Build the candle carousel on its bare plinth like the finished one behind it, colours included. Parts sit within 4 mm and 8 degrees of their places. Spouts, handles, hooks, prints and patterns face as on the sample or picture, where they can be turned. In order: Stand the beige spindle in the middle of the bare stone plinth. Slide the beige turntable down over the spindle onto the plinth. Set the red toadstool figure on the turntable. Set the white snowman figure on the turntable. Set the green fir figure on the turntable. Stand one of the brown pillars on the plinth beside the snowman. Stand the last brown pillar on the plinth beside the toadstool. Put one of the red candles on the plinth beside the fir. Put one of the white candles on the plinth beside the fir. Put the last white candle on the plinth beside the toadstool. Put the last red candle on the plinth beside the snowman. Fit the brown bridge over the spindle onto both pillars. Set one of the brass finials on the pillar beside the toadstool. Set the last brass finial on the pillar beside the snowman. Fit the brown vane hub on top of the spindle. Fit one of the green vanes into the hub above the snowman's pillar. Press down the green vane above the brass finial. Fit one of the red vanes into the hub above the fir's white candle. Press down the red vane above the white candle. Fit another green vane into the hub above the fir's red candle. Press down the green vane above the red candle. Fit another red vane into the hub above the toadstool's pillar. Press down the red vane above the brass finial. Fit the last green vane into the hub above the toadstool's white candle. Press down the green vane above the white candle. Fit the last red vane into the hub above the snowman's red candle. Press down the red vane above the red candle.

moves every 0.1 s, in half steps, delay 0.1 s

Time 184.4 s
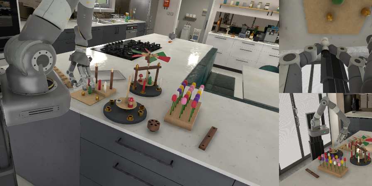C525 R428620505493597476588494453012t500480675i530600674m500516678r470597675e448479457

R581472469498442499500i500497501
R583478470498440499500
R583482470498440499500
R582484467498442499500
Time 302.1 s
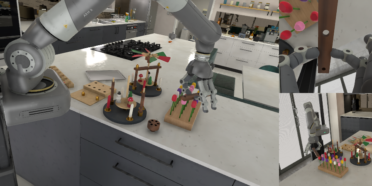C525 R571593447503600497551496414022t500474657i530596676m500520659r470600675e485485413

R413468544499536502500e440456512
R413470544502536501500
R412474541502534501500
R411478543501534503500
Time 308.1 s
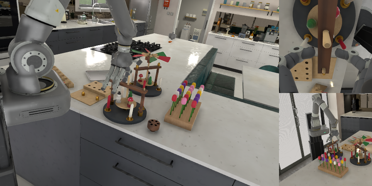C525 R489607487501600497454497411042t500466658i530613666m500531660r470611668e451468430

Ri500509492
Rr500505496
Ri500503497r500502498
Ri500503497r500501499
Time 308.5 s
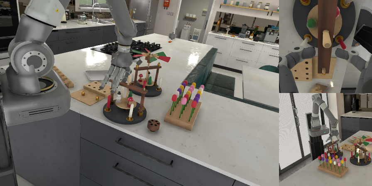C525 R489607487501600497454497411042t500466657i530619662m500532660r470624658e451468430

Ri500503497r500502498
Ri500503497
R501498498i500503497
R501490498i500504496
R500480500
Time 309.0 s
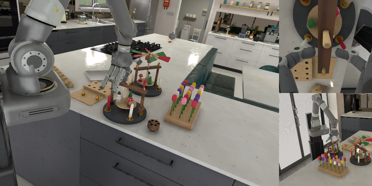C525 R489606487501600497454497411042t500466658i530616665m500532660r470622659e451468430

R500474500i500506495
R500474500
hold
R502496501i500505496
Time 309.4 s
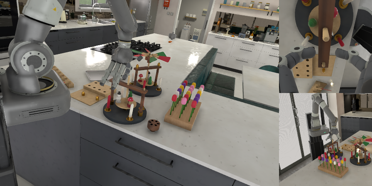C525 R489601487501600497454498411042t500466658i530618663m500532660r470622659e448466428

R502500501i500505496
Ri500505496
Rt500500501i500504496
Rt500494508m500507507
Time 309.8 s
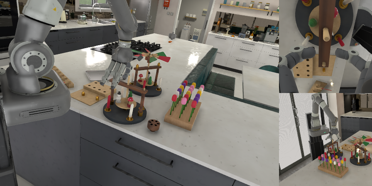C525 R490601487501600497454497411042t500466658i530622659m500532660r470622659e448466428

Rt500478517m500525516
Rt500457519m500545518
Rt500451511m500549510
Rt500466504r500503497
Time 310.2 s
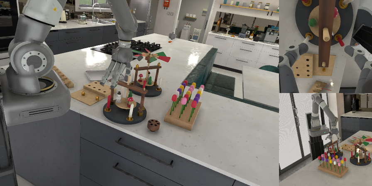C525 R489601487501600497454497411106t500437677i530624657m500567679r470622659e448466428

Rt500481498m500515498
Rt500491498
hold
R500498500t500501499m500496500r500503498
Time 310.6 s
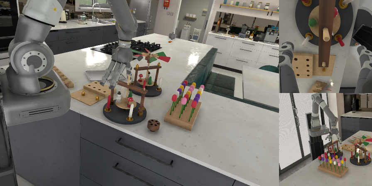C525 R490601487501600497454497411152t500409677i530624657m500590678r470622659e448466428

R497488501500498500500t500511499m500488500
R491476504500496500500
R470468514500492500500t500510499m500490499
R448468526499488502500t500508499m500490499
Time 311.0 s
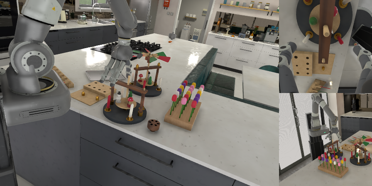C525 R488597487501600497456498410137t500419676i530624657m500579678r470624657e446466427

R427482537499482502500t500507500m500489500
R416498543499480502500t500506500m500488500
R413512544499480502500t500507500m500487500
R414520542501480503500t500507500m500488500
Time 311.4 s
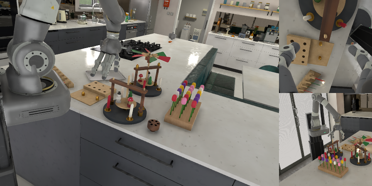C525 R471595496501600496468496405115t500427676i530624657m500565678r470625657e440464427

R415530541501478503500t500508500m500488500e507510526
R419536538502480501500t500508500m500488500e514514535
R428540535502484501500t500509500m500488500
R436542530501486503500t500509500m500488500
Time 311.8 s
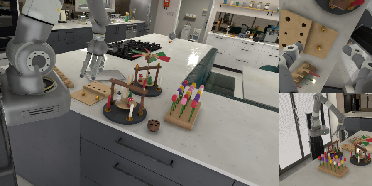C525 R451603506501600496485496401089t500436676i530624657m500548678r470625657e441467436

R444544528499488502500t500510500m500488500e491518548
R453546525500490500500t500510500m500488500e473516554
R454550523502492501500t500510500m500488500e467516552
R460558518502494501500t500510500m500489500e466520557
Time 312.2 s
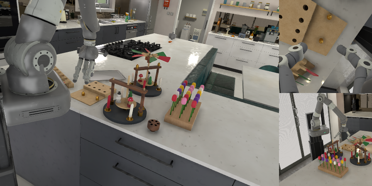C525 R441612511500600495492496400067t500446676i530624657m500536678r470625657e439470445

R470568514t500511500m500495500e467528560
R481558512t500512500m500496500e475526550
R490540505t500512500e487518532
R498520499t500513499e495508516
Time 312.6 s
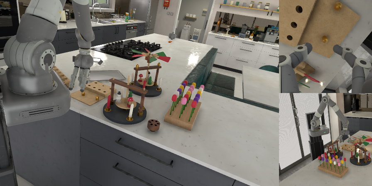C525 R435625514500600496494496400047t500458676i530624657m500528678r470625657e433476457

Rt500505500m500498500
R498500499500498500500t500509498i500497503m500486496r500497503
Rt500505500i500501500m500499500r500501500
Rt500502500m500499500
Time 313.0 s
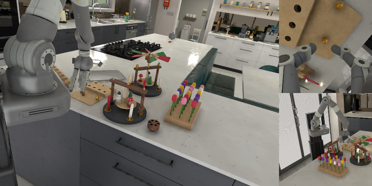C525 R435627514500600496494496400030t500468676i530623658m500521676r470624658e432477460

Rt500502501m500507502r500501499
R500504500t500502500
R500516500e494508510
R502528501502500501500r500502498e487514520
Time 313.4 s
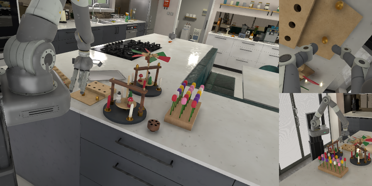C525 R435628514500600496494496400032t500470676i530624658m500526678r470623659e432477460

R503538499e486518529
R501540498e488520530
R500534500e489518524
R500520500e492512516
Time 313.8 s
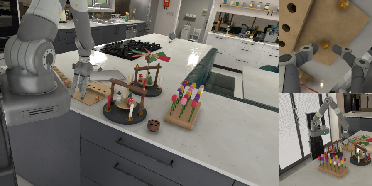C525 R435636514499600496495496400032t500471676i530624658m500526678r470623659e429481466

R500508500
hold
hold
Rt500505500m500495500r500502498
hold
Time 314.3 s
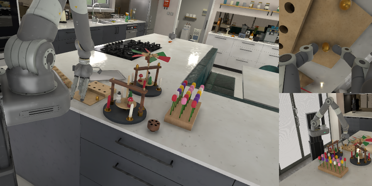C525 R435638514500600497494496400032t500471676i530624658m500526678r470623659e428483468

Rm500495500
Rt500505500m500495500
Rt500505500m500495500
Rm500495500
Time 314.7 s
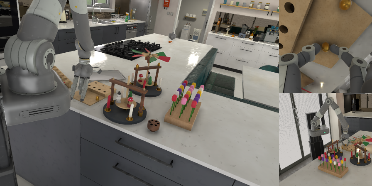C525 R435638514500600497495497400020t500477676i530624658m500520678r470622660e428483468

Rt500505500m500495500
Rt500502500i500501499m500496499
Rt500512495i500499501m500480491r500500499
Rt500523489i500495504m500465480r500497503
Rt500529485i500492507m500458474r500493505
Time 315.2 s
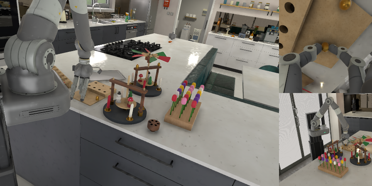C525 R435638514500600497495497400014t500480676i530623659m500517678r470621660e428483468

Ri500491507m500459475r500493505
Ri500492506m500458475r500492506
Ri500492506r500492505
Ri500492505r500492505
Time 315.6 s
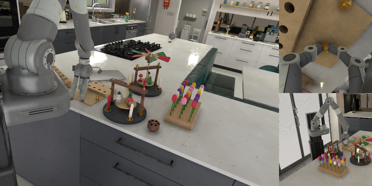C525 R435638514500600497495496400011t500481675i530614666m500516677r470613667e428483468

R501496498
R501484498i500497501r500494504e488490490
R504466498500502500500i500496502r500494503e476480478
R511440493i500494503e470468462
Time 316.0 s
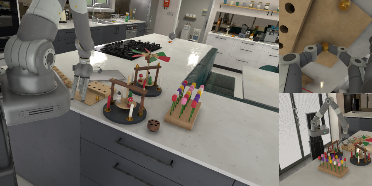C525 R435636514500600496495496400011t500481675i530605671m500516677r470605672e427482467

R525424487500504500500i500493504r500498501e472460447
R539418480500506500500i500494503r500497501
R553418472500508500500
R563424469498510499500
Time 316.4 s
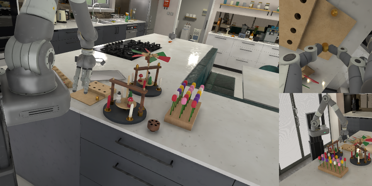C525 R440621511500600497491497400011t500481675i530599675m500516677r470600674e423473455

R569428466497510501500i500497501r500497501
R570434464497510501500
R575436465500510500500
R576440463500510500500
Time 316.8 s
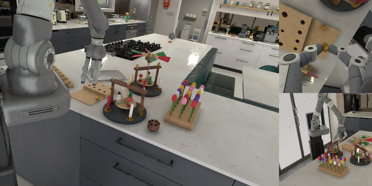C525 R455605504499600497484497401011t500481675i530595676m500516677r470595676e426467441

R577444461498512499500
R580448461498512499500
R582450460498512499500
R583454458498512499500
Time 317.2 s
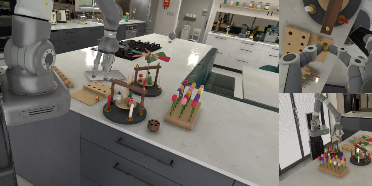C525 R472592495499600497476497403011t500481675i530595676m500516677r470595676e428463432

R583458458498512499500
R584464457500510500500
R587470456500510500500
R590476455498512499500
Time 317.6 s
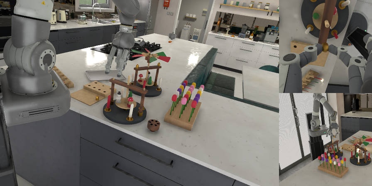C525 R490582485498600497467497406011t500481675i530595676m500516677r470595676e431463428

R592488456498512499500
R589508457500510500500
R580528461500508500500
R560548469
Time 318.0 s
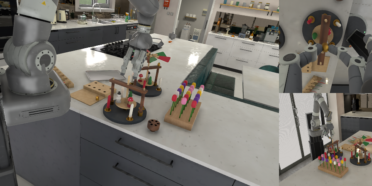C525 R510580476498600497459496409011t500481675i530595676m500516677r470595676e438465432

R536558480499502497500
R517550492
R504532498
R498514499500500500500
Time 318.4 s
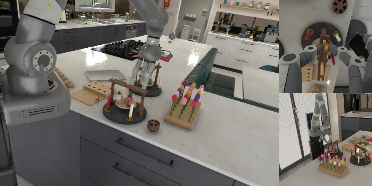C525 R520591471498600497457496410011t500481675i530595676m500516677r470595676e445469438

hold
hold
hold
R499504502501500498500
R500510504
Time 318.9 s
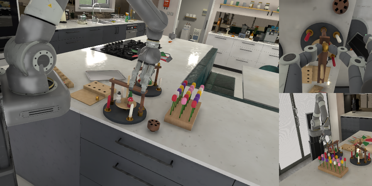C525 R520593471498600497457496410011t500481675i530595676m500516677r470595676e446470439

R501510503501500498500
R500510500
R498510499
R500512500
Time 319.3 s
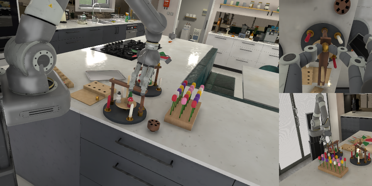C525 R520596471499600497457497410011t500481675i530595676m500516677r470595676e446470440

R500512500
R500514500
R500514500
R502512501
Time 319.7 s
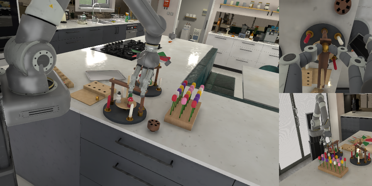C525 R520598471499600497457497410011t500482675i530595676m500516677r470595676e447471441

R500510500
R500510500
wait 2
R500506500
R500500500t500520491m500467483
Rt500507498m500488496
Rt500499500m500501500
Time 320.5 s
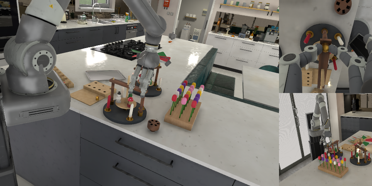C525 R520598471499600497457497410011t500482675i530595676m500516677r470595676e447471441

Rt500498500m500502500
Rt500497500m500503500
Rt500496500m500503500
Rt500492500i500515492m500508500r500514493
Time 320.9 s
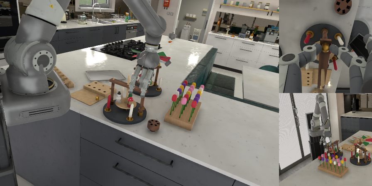C525 R520598471499600497457497410018t500478675i530595676m500520678r470595676e448471441

Ri500517491m500507500r500520489
Ri500517490r500522486
Ri500516489r500516489
Ri500513490r500511491
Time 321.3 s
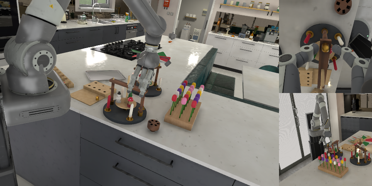C525 R520598471499600497457497410031t500472675i530610668m500526678r470613666e447471441

Ri500509492
Rt500500501i500505496r500503497
Rr500502498
hold
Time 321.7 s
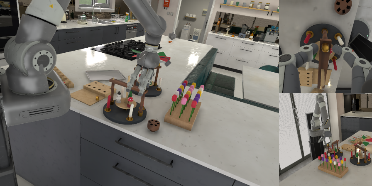C525 R520598471499600497457497410033t500471675i530623658m500527678r470623658e447471441

R500498500
R500486500
R497472501
R493456503500498500500
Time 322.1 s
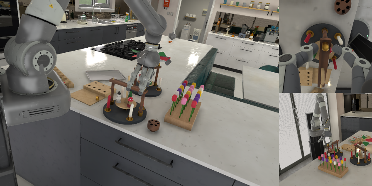C525 R520596471499600497457497410032t500471676i530624657m500527678r470624657e447470440

R483446508500496500500
R457452523500490500500
R431464537499484502500
R416480546497480501500
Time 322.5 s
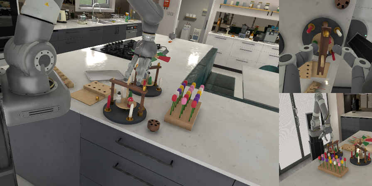C525 R513586475499600498462498407032t500471676i530624657m500527678r470624657e441467435

R412494549498478499500
R410506549500478500500
R411516547499478502500
R412524549499480502500
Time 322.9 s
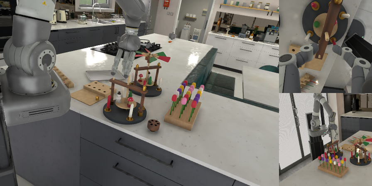C525 R493585486500600497478497402032t500471676i530624657m500527678r470624657e433464430

R413532547499480502500
R417540545502482501500
R421550542502482501500
R428560539500484500500
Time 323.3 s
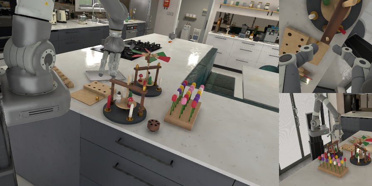C525 R474593496501600496493496400032t500471676i530624657m500527678r470624657e429464433

R434568536500488500500
R445578531502492501500
R456586524502494501500
R471588515502496501500
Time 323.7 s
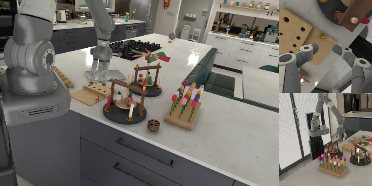C525 R461609503501600496502496400032t500471676i530624657m500527678r470624657e428468444

R485582509
R496562502
R501538498
R501516498
